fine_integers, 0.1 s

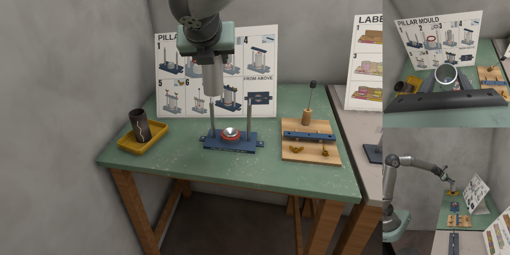R 550 350 267, 74 10 -66, 13 -99 0, 51. Camera 8 213 460, 77 30 -57, 29 -95 -11
54999,34999,26693,-28071,-1799,-12683,5126

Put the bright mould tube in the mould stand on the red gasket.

56175,32473,24351,-28277,-1117,-12910,4127
